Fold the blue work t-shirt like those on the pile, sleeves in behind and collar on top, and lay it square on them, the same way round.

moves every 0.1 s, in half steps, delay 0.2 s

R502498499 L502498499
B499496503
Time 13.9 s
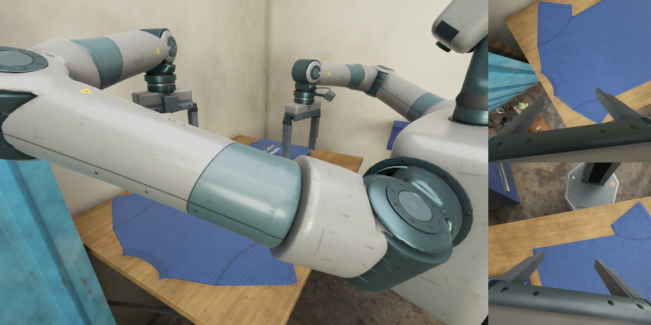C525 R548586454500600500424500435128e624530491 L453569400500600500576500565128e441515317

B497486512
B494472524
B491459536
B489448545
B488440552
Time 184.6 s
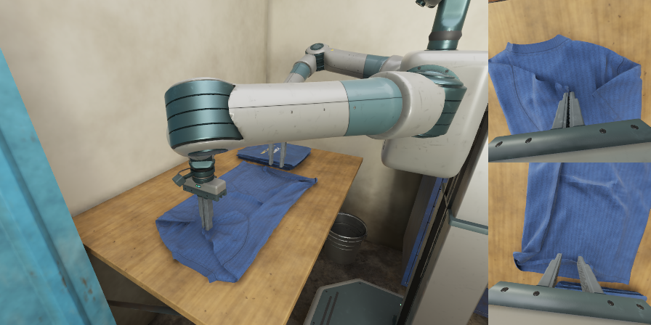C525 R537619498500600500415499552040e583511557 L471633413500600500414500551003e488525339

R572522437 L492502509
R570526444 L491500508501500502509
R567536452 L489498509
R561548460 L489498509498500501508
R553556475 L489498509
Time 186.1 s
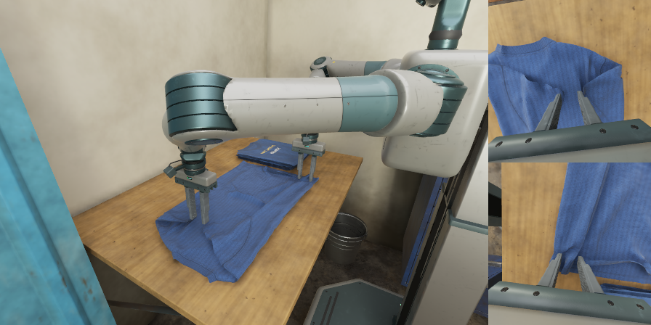C525 R569634501500600500415500552040e598526569 L463628418500600500414500551040e486522345

R528474550500498500500e578502535 L479478521e496496520
R512454535 L480486520e494498527
R496442522 L482496519
R478436514 L485502513
R468440509 L488508508
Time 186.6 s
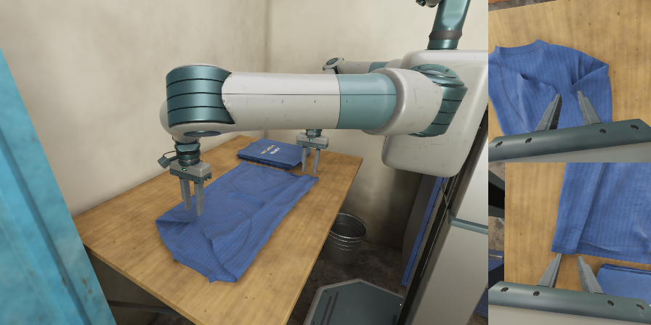C525 R573629510500600500414500551040e612525576 L459624422500600500414500551040e485521349

R473456505
R483474502
hold
hold
hold
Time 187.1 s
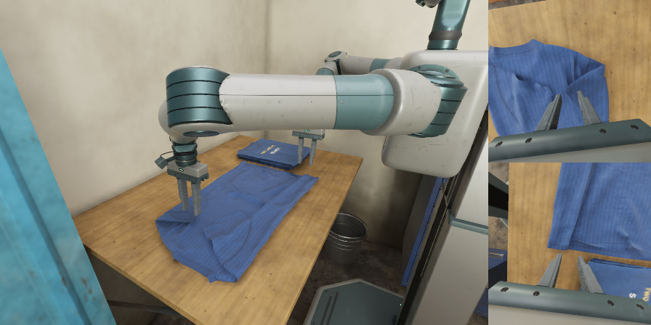C525 R569622511500600500414500551040e612519576 L457625423500600500414500551040e485522351

hold
R486498505 L503500500
R471496509 L503502500
R454494514 L501504502
R442492519 L500506500
R433492521e467486484 L500506500
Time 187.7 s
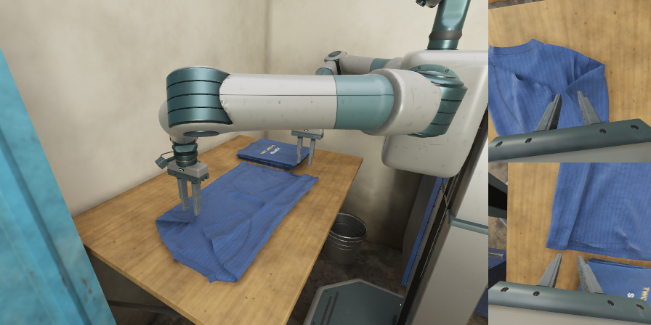C525 R566621512500600500414500551040e611519575 L457625424500600500414500551040e485522351

R428492524e467488484 L502506499
R420494527 L502508499
R417494530 L502510499
R410496534 L503510500
R408496538 L503510500
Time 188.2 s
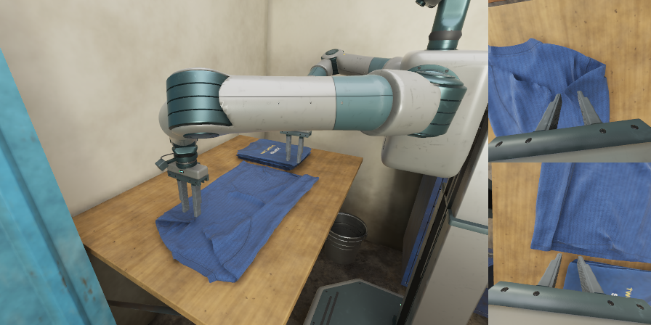C525 R553620516500600500414500551040e605517572 L457627424500600500414500551040e484523351

R404500542 L503510500
R402500546500502500500e451510474 L502510499
R399502551e449512473 L502510499
R397506556 L503512500
R399510554501500502500 L503512500
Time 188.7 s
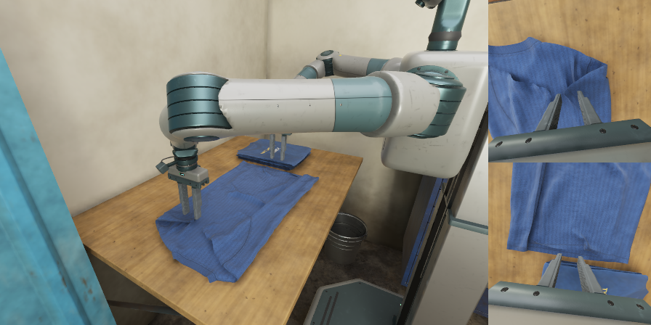C525 R534620524501600499414501551040e597518568 L457629424500600500414500551040e484524352

R401514554 L503512500
R409516551 L503510500
R416520547 L504510499
R429522541 L504508499
R440526534 L503508500
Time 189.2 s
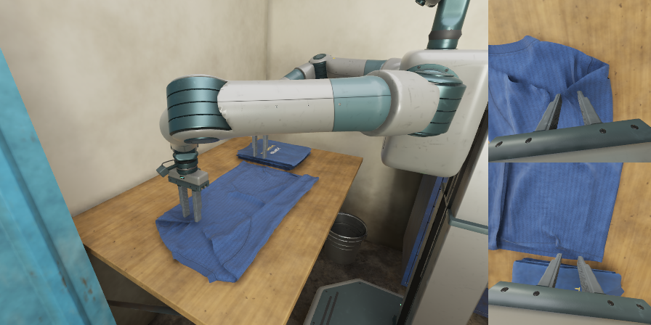C525 R515623534501600499414501552040e588524562 L457632424500600500414500551040e484525353

R453534528 L502508499501502502500
R462544523 L502506499
R470550518 L503506500
R476550515 L503504500500500500500
R485536510
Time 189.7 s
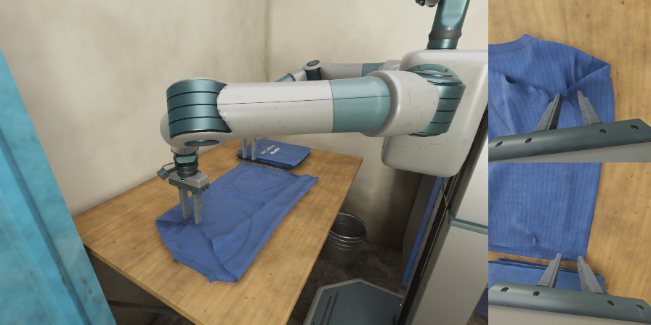C525 R504629540501600500414501552040e581531557 L457634423500600500414500552040e484526352

hold
R498508501
hold
hold
R503498500
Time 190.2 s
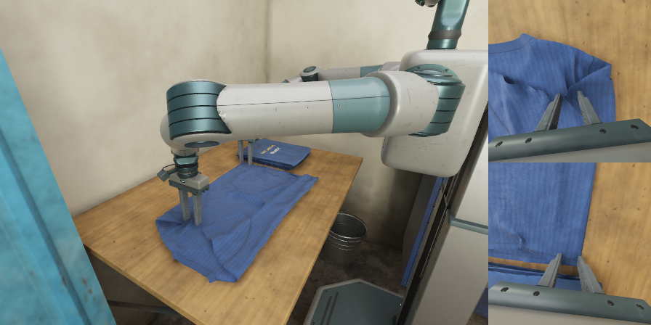C525 R501635542501600500414501552040e579535555 L457635423500600500414500552040e484527353

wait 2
R503498500
R503502500 L496500498
R503506500 L492500499
L490500498
R503506500 L494500500
R503504500
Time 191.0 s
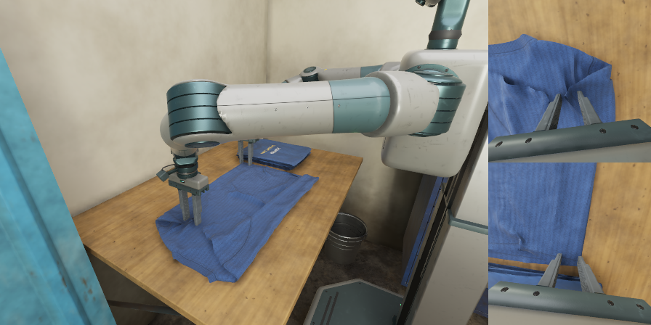C525 R501636542500600500414500552040e579535555 L456635423500600500414500552040e484527353

hold
hold
R503502500500500500495 L501500502500500500494
R504502499
R506502498500500500495 L500500503500500500496
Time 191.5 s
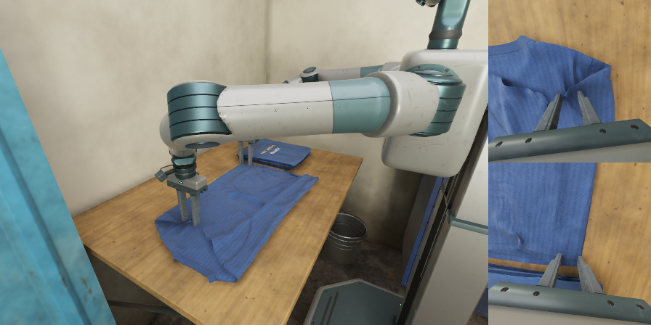C525 R501636542500600500414500552035e579535555 L455635423500600500414500552034e484527353

R507502496 L497500503
R510502496500500500494 L495500504500500500495
R512502495 L495500504
R512502495500500500495 L495500504500500500494
R512502495 L495498504
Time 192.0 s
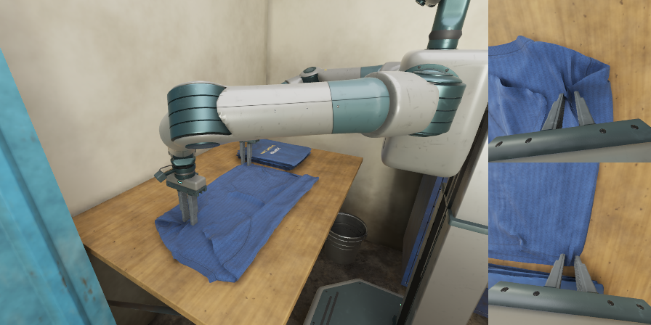C525 R502636541500600500414500551024e579535555 L454635424500600500414500552025e484528354

R510502496500502500495 L495500504500500500495
R510502496 L494500505
R510502496500500500493 L494500505500500500493
R511502498500500500493 L494500505498500501493
R511502498 L495502504
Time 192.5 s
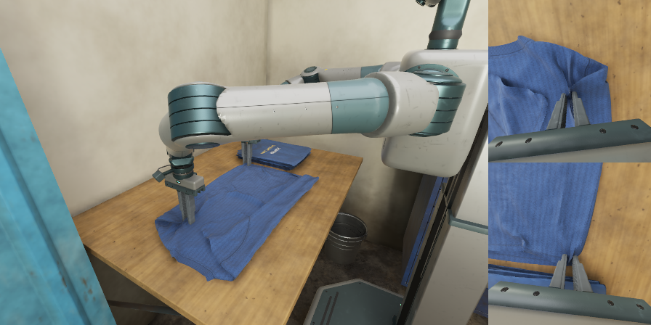C525 R503636540500600500415500552006e580535556 L453635425500600500414500552007e484528355

R511502498 L495500504
R512502495 L495500504
R512502495 L495500504
R512502495 L495502504
hold
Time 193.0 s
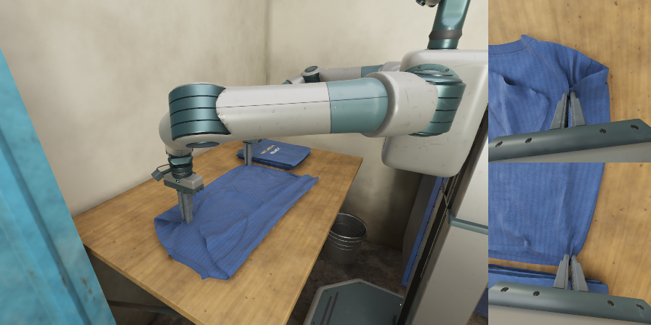C525 R504636540500600500415500552006e581534557 L452636425500600500414500552007e483528357

L498500501
R504504499
hold
hold
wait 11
L502500499501500502506
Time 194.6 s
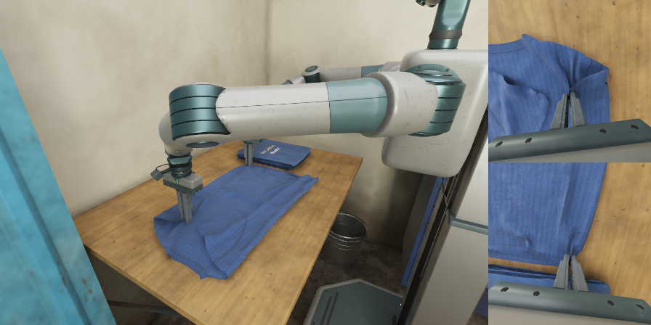C525 R505636539500600500415500552006e581534557 L451636426500600500414500552007e483529357

L503500497
L505500496501500502509
L507500496500500500500
L509500495500500500505
L509500495
L509500495500500500504
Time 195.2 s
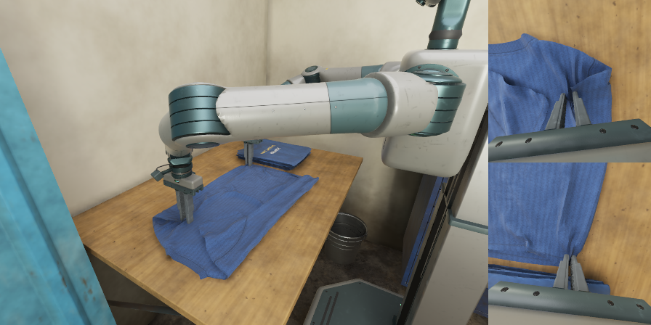C525 R505636539500600500415500552006e581534557 L452636425499600500414499552022e483528356

L510500496
L510500496500500500505
L510500496
L509502495499500498504
L509500495
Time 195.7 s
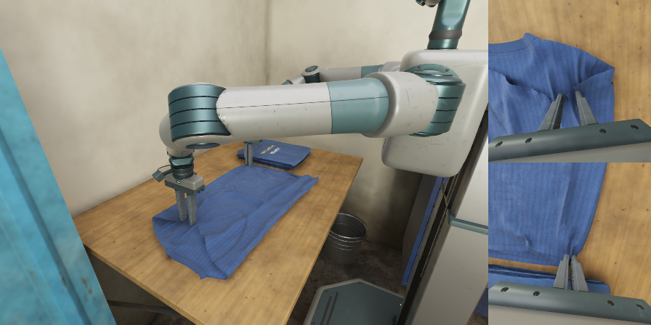C525 R505636539500600500415500552006e581534557 L453636425499600500414499552031e484528355

L510500496499500498504
L512500495
hold
L507500496
L506500498
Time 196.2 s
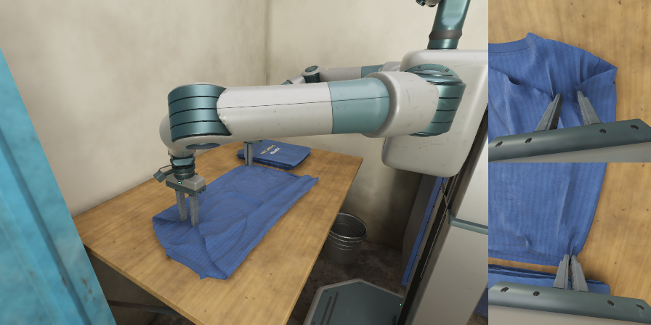C525 R505636539500600500415500552006e581534557 L454636424500600500414500552040e484528354

hold
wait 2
L500500500
L497500503
L492500507
L488500508
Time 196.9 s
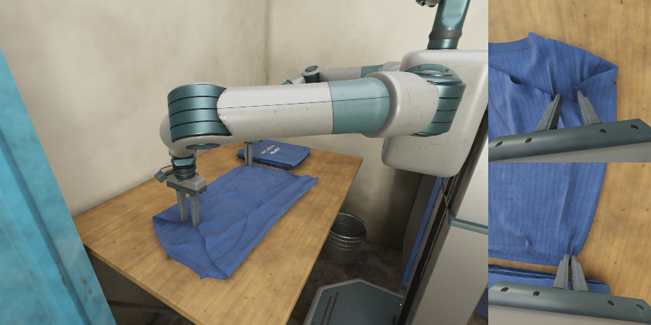C525 R505636539500600500415500552006e581534557 L455636424500600500414500552039e484528354

L487500509
L485500510
L485500510
L485500510
L489498509497498497500
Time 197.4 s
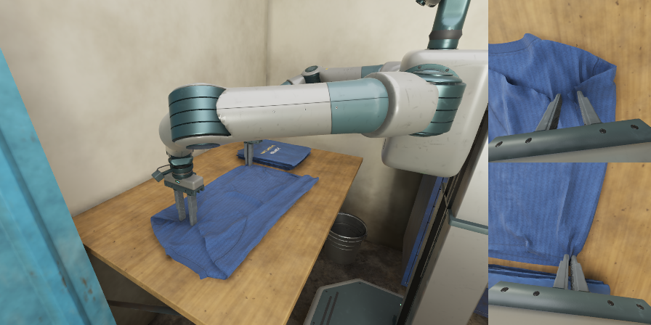C525 R505636539500600500415500552006e581534557 L452636425500600500414500552039e484529356

L492498507495498491500
L495498504492500488500
L498496501491500484500
L501498502491500484500
L501498502492500485500
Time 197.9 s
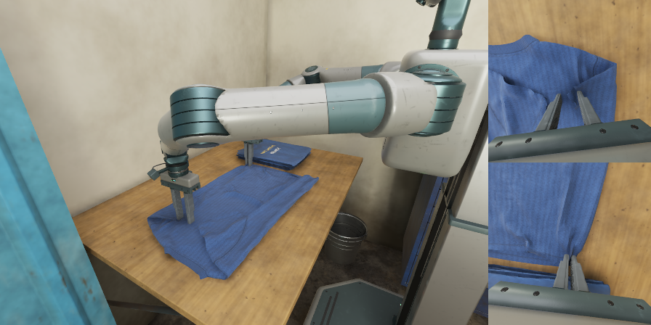C525 R505636539500600500415500552006e581534557 L450635426505600497414506551039e483530361

L501500502494500490496
L500502503
L497502503497500497494
L497502503
L495500504499500498495
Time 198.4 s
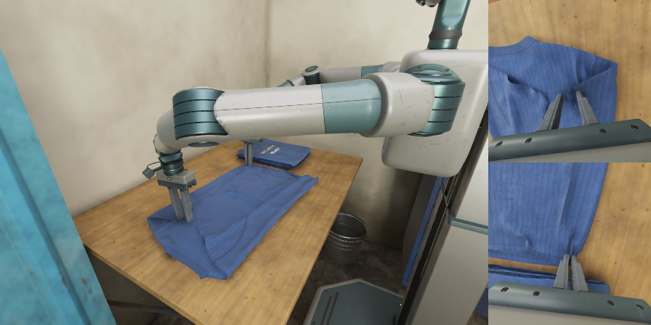C525 R505636539500600500415500552006e581534557 L450635427511599493415513551030e482531365

L495502504
L495500504499500498495
L495502504
L495500504500500500495
L494502505
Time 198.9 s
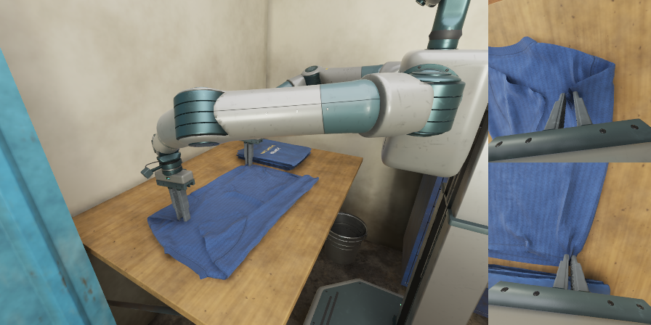C525 R505636539500600500415500552006e581534557 L449635427512599493415514551019e482532367

L494500505500500500493
L494502505500500500493
L494500505500500500495
L494500505
L494500505
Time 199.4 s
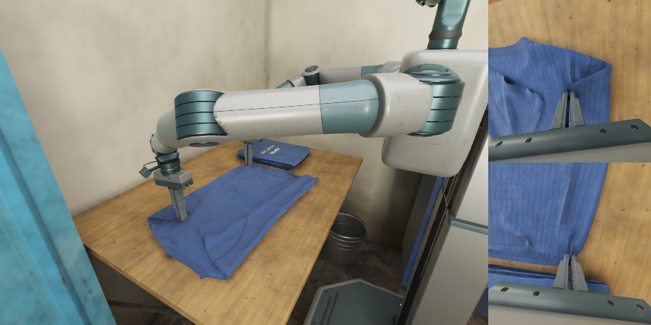C525 R505636539500600500415500552006e581534557 L447635428512599493415514551003e482532368

hold
hold
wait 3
R506496498501500502500 L504492499500500503500
R506490498501498504500 L506484498
R507482496 L509474498501502504500
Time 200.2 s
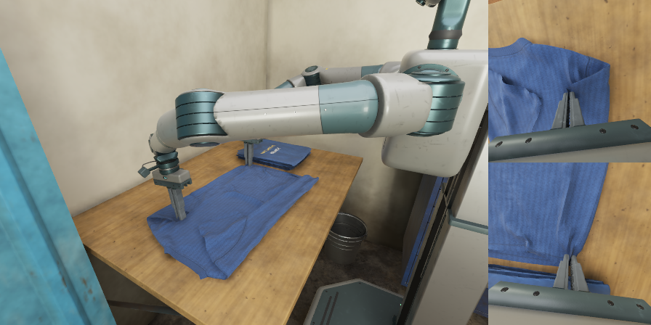C525 R505636539500600500415500552006e581534557 L446635429512599493415514551003e482533369

R510476496502500506495 L512466495502500506500
R512470495504500507500 L513458494
R515466492505500509500 L518454490504500505500
R516464491505500509500 L521452487504500505500
R518462490505500509500 L525448486505500506500
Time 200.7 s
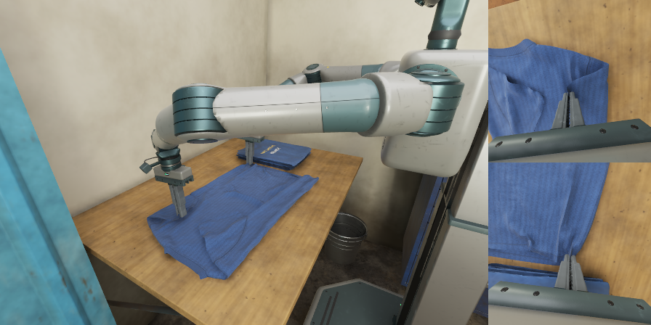C525 R506633539497600502414496551003e584530560 L447631428509599494415511551003e482528364

R521462487505500509500 L531448481504500507500
R525460483506500510500 L535446480504500507500
R531462481506500510500 L541448474504500507500
R534462478508500512500 L546450470504500507500
R538466477508500512500 L553456467507500508500
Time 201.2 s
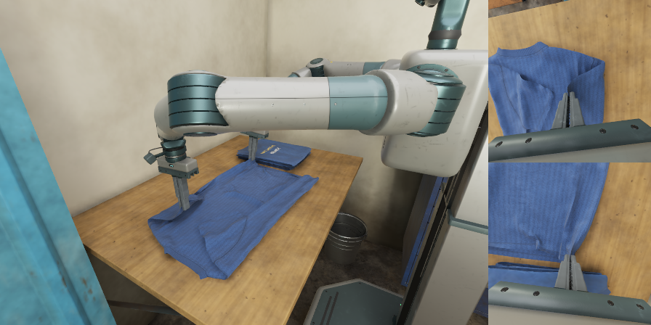C525 R510626536491599506415489551003e589524563 L452621425505600497414506551003e484522354

R540468476506500513500 L556462464507500508500
R543474473506500513500 L561468463507500508500e520480438
R544480472506500513500e526478514 L564476460505500509500
R546486470508500512500e521484511 L565484459505500509500
R546492470508500512500 L565494459505500509500
